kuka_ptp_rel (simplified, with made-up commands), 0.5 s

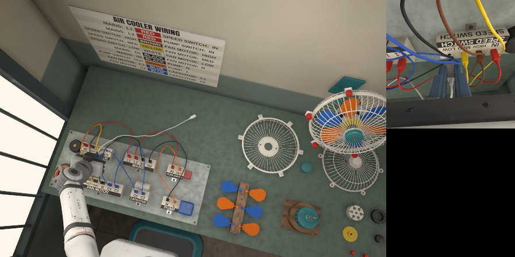R joints -44 8 117 -38 37 72, 479 291 97, 53 0 -85, 2 100 1, 11. Torso joints 353. Base. Camera 362 -116 1255, 26 6 -96, 24 -97 0

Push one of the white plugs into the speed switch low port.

PTP_REL {A1 -0.02, A2 1.00, A3 0.79, A4 -1.86, A5 -1.26, A6 2.05}
GRIP(0.0)
